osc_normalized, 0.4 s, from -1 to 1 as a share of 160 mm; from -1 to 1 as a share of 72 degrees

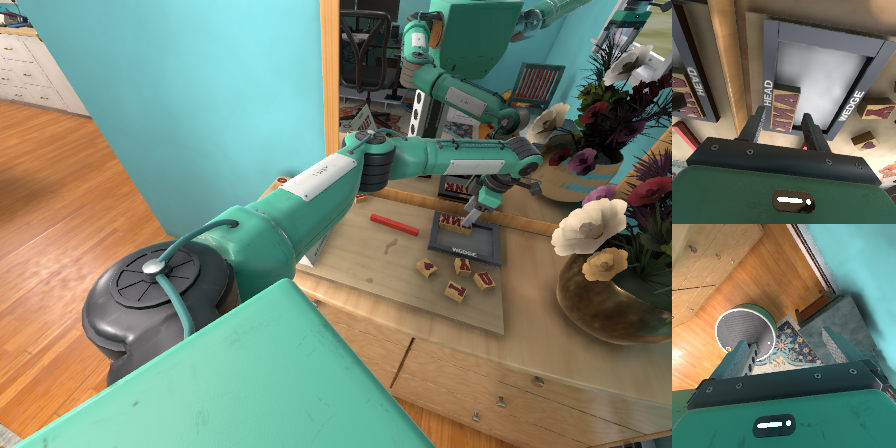R 375 -439 347, 0 0 -100, 1 -100 0, 110. L 779 275 83, -5 22 -97, -89 -45 -5, 54. Base. Head 50 44. Camera 120 74 615, 45 55 -70, 77 -64 -1

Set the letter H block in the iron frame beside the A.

[-0.001, 0.003, 0.001, 0.000, 0.000, 0.000, -1.00, -0.320, 0.508, 0.028, 0.022, 0.023, -0.183, 0.02, 0.000, 0.000, 0.000, 0.000, 0.000]
